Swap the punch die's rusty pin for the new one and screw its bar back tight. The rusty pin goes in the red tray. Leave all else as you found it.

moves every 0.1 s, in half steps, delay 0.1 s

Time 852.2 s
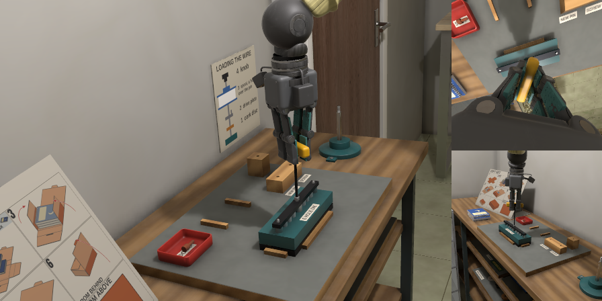C521 R526595496500600499593500536015e623476533

R500500500502592500500
R500500500500572500500
R500500500500546502500
R500498500502524500500
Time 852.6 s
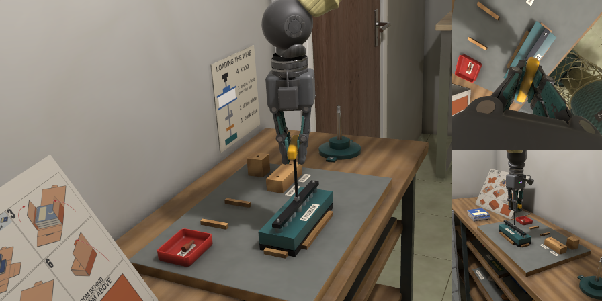C521 R526595496500600500596500473015e623469514

R500498500500510500500
R500500500500502500540
R500500500500500500540e501500508
R500500498500500500540
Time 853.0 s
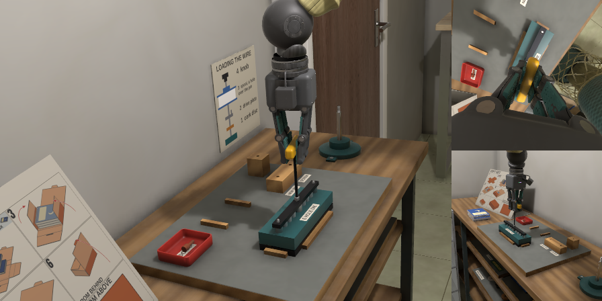C521 R526595496500600500594500467020e624468510

R500500498500498500540
R500500500500498500540
R500498500500500500540
R500500500500500500528
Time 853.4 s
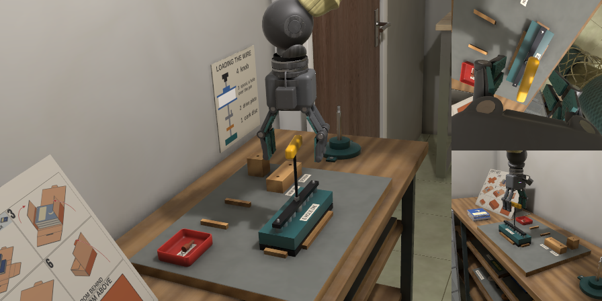C521 R526595496500600500594500467093e623468511

hold
R500500498500496500500
R500498500500474500500
R502500500500448500500
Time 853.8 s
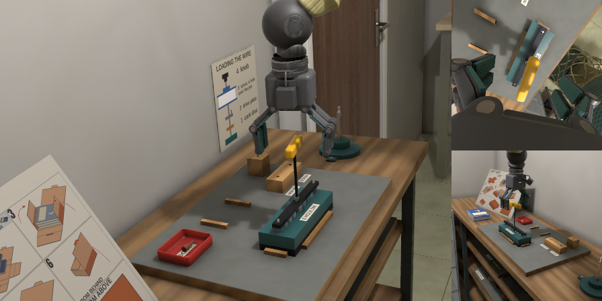C521 R526595496500600500596500471110e623468511

R502500502500424500500e500524579
R500500500500406500500
R498500500500400500500e495542598
R500500498500398500500
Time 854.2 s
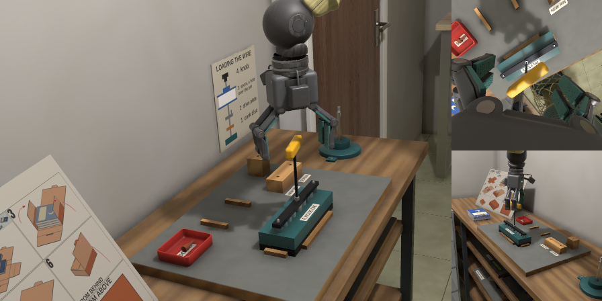C521 R526595496500600500595500531110e624473526

R500500500500398500500e492550588
R502500500500398500500
R500502500500398500500e488554579
R500500498500398500500
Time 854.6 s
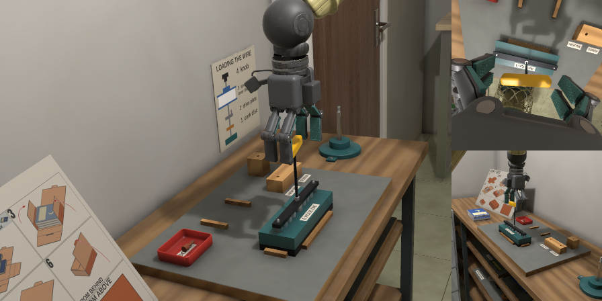C521 R526595496500600500546500589110e622483545

R500500498500398500500e486556567
R500500498500398500500
R500502500500400500500e485554555
R500500500500398500500
